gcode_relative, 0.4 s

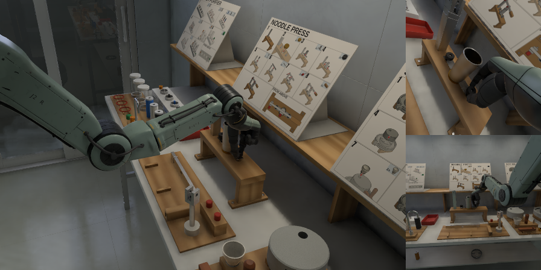R 751 177 144, 1 0 -100, 85 53 1, 10, tips 16 35 149, 23 76 151, 8 53 84, -14 50 75. Camera 280 -692 746, 32 81 -49, 94 -35 2

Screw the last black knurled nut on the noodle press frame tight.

G91 G1 X0.0 Y0.0 Z0.0 A0.0 B0.0 C0.0 S16.9
M100 (thumb) -5.2 -17.0 2.2
M100 (index) 0.6 16.6 2.2
